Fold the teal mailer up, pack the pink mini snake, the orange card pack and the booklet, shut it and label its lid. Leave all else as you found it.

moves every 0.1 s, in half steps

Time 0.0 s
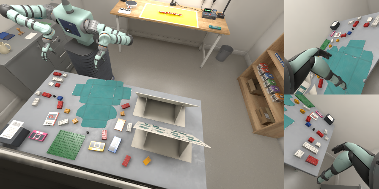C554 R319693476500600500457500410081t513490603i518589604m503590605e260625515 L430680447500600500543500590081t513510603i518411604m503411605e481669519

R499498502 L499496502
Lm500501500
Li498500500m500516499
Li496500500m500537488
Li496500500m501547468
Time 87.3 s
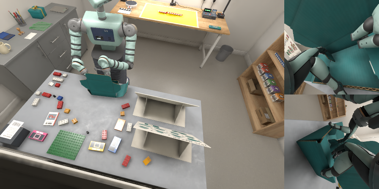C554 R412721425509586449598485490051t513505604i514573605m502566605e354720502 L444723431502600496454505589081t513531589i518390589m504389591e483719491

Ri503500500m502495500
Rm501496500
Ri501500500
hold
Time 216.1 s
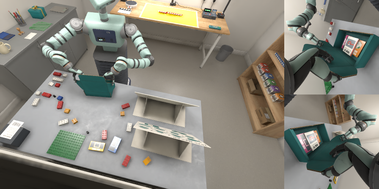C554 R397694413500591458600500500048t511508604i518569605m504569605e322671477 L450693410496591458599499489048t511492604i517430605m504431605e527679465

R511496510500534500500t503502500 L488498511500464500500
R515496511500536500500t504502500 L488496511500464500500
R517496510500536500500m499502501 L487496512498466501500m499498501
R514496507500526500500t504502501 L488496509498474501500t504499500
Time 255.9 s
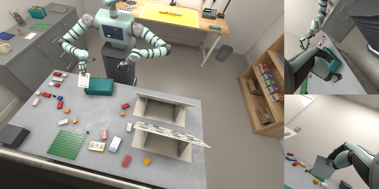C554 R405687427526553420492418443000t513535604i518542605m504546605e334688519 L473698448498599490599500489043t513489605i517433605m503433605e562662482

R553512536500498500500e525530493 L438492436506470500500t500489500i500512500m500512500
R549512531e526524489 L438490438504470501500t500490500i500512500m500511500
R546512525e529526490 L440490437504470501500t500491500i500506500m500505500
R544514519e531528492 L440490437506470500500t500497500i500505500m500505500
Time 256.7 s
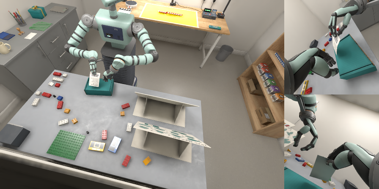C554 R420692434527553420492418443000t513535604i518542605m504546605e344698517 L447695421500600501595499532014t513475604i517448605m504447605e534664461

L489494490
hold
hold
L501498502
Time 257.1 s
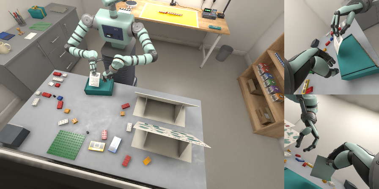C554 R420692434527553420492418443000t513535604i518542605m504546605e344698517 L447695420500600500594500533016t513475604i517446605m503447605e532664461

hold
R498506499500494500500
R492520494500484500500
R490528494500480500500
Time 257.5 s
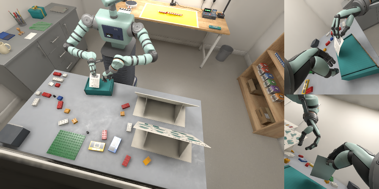C554 R419696433533553422497418443000t513535604i518542605m504546605e342696518 L447695420500600500594500533016t513475604i517446605m503447605e532664461

R492532502500486500500
R496528509500492500500e493504514
R500524515e497506511
R500522516 L485504504
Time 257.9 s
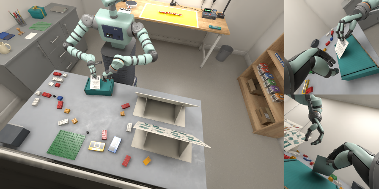C554 R418702435537553424500418442000t513535604i518542605m504546605e339696521 L446695420500600500594500533016t513475604i517446605m503447605e532664461

R500522516502500499500 L457514509
R500522515 L437520512
R499520513502500499500 L431522512
R499520511504500499500 L433524511
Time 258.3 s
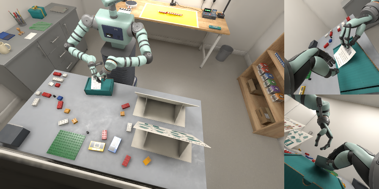C554 R418708437537555425500419441000t513535604i518542605m504546605e340700524 L433700422500600501594500533016t513475604i517446605m503447605e522667458

R501520510504500499500 L440526514
R501518510504500501500 L450530513
R500516508504500501500e498500501 L459536511
R502514506504500501500e499498498 L469538508
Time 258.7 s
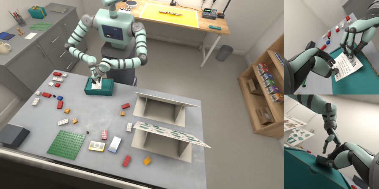C554 R418713439537557427500421438000t513535604i518542605m504546605e340701526 L422709424500600500594500533016t513475604i517446605m503447605e512671457

R502512506506500500500e499498496 L477536506
R501508504506500500500e499496496 L485532506
L494524508
L500516506
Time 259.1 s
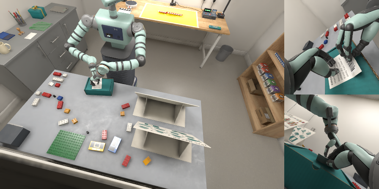C554 R418714439537560429500423436000t513535604i518542605m504546605e340700526 L419715425500600500594500533016t513475604i517446605m503447605e509675458

L503516505
L503512503500498500500
R502496501
Rt504510497i499492497m500499500 Lm500499500
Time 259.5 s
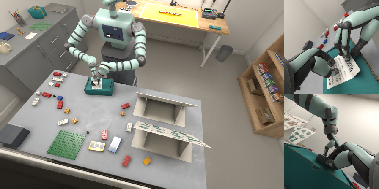C554 R418714439537560429500423436000t513534604i518542605m504545604e340700526 L419717425500600500594500534015t513475604i517447605m503447605e509676459

Rt504511496i499491496m500499499 L502510501
Rt504513495i499489495m500498499 Lm500498501
R502496501t502506498i499495498m500499500
R502494501t500500499i499500500m500500501
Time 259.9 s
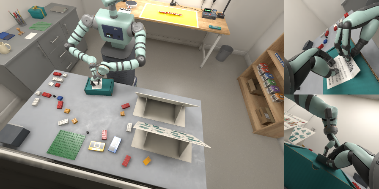C554 R418714439537560429500423436000t513534604i518542605m503545605e340700526 L419717425500600500594500534015t513475604i517447605m503447605e509676459

R503494503t500499500i499501500m500501500
R503494503t500498500i500502500m500502500 Li501499501
R501492504t501498500i500503500m500503500
R501492504500502500500t502498500i500504500m500504500
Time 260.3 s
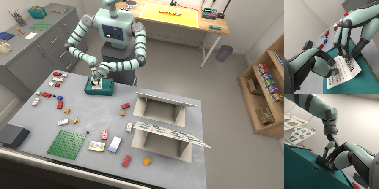C554 R418714440537560429500423436003t511530604i518545605m503547605e340700525 L419717425499600500594501534015t513475604i518447605m504447605e509676459

R502492508t502492500i500511500m500509500 Lt500500501
R502494516t503489499i500512500m500510500 Lm500497502
R501494520t503489499
R500494523t504492499 Lt498500500
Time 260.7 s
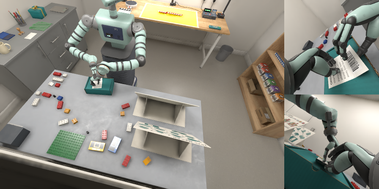C554 R418713442536559428499423436025t511519604i518556605m503557605e340701527 L419716426500600500594500533016t516475605i518447606m504447605e509676459

R500496523 L504510499
R500496525t505496500 Lt496500499
R501494527t504497500 Lt495500500i499498500
R500492525t502501500 Lm499496502
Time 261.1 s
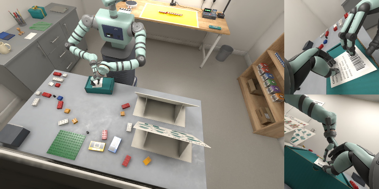C554 R418713447536559428499423436029t515516604i518557605m503558605e338702530 L419716426499600500594501533015t513475605i518447605m504447605e509676459

R500494516t499504500 Lt497500500
Rt498505501 Li500498500
Lt497501500m500496502
hold
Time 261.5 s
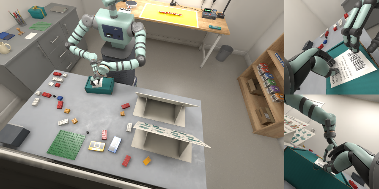C554 R418712449536560428499423436024t513520605i518557605m503558605e338702531 L419716426500600500594500533016t513475605i518445605m503447605e509676459

hold
Lm500495502
hold
R503500497
Li500500501
hold
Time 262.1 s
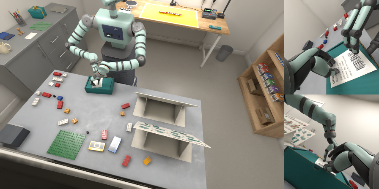C554 R419713448536560428499423436024t513521605i518557605m503558605e338702531 L419716426500600500594500533016t512475605i518445605m504447605e509676459

R502498499 Lt498502500i500501500m499495502
Re498494494 Lm499495502
Lt499501500
hold
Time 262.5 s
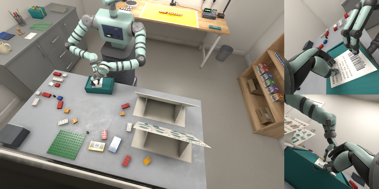C554 R419713448536560428499423436024t513521605i518557605m503558605e338702530 L418716426499600500594501533016t511475604i518446605m503447605e509676459

R500496500 Lt500501500m500494502
R486482502502500499500
R468466502504502499500 Li500501500
R455458501504502501500 L502498499499504498500t500501500
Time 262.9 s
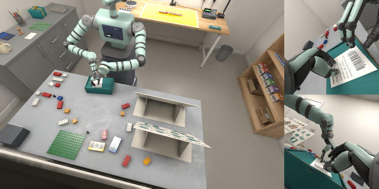C554 R415709449536560429498424435024t513521605i518557605m503558605e335698531 L419716426499600500594501533016t512475604i518446605m503447605e509676459

R450458499505500503500 L501486502499506498500t501501500
R434466494507490504500e442418515 L501482529500504500500t501500500
R419476492508480506500e434396525 L505486559500502500500m500502500
R413482492510474508500 L505492575m500504499
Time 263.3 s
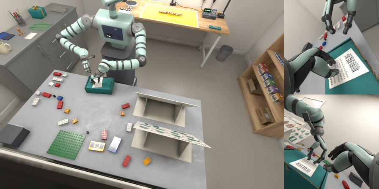C554 R401702447539565435506428431024t513521605i518557605m503558605e322681535 L419714431500600500595500531019t512476604i518447605m503442607e511676459

R411486490511472510500 L505498575m500505498
R408486487509470510500 L504506548
R413490485511472510500 L503514518502502499500
R444494492508482506500 L501516502
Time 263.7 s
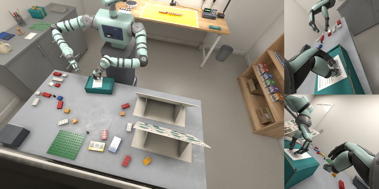C554 R380700445547573450527435429024t513521605i518557605m503558605e316668543 L419716442500600500595500530016t512476604i518447605m503446605e514677460

L502512499
L502502501i500499500
L504494501t500499500
L503486489
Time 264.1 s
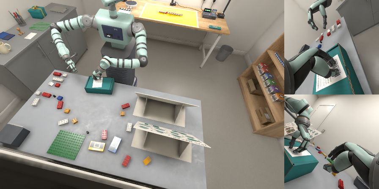C554 R378700445547574452529436429024t513521605i518557605m503558605e316667544 L419717442500600500595500530016t512476604i518447605m503447605e514678460

R502498501 L499478473
L498482453
L500492436
L499500432
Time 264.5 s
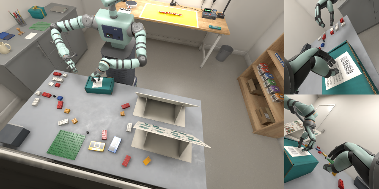C554 R378700445547574452529436429024t513521605i518557605m503558605e316667544 L419714432500600500596499530016t512475604i518446605m503447605e511675458

L500504438
L501508463
L501512489
L502512501
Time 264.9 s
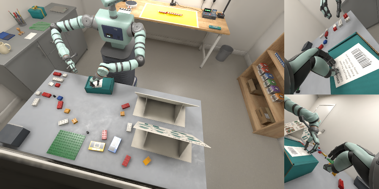C554 R378700445547574452529436429024t513521605i518557605m503558605e316667544 L418716423500600500596500530015t512475604i518447605m503447605e507675458

L503510503
L502500501m500499501
L504488501
L509468502
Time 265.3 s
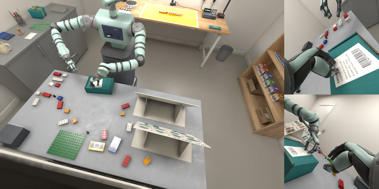C554 R378700445548574452529436429024t513521605i518557605m503558605e316668544 L418716422500600500595500530016t512475604i518446605m503446605e507675458

L516452506
L547450513
L579452519
L594456519
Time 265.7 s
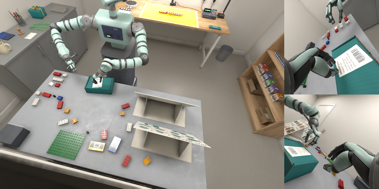C554 R378700445548574452529436429024t513521605i518557605m503558605e316667544 L428706424500600500595500530016t512475604i518446605m503446606e518670458

L598458518
L596458518
L594458521
L594456521
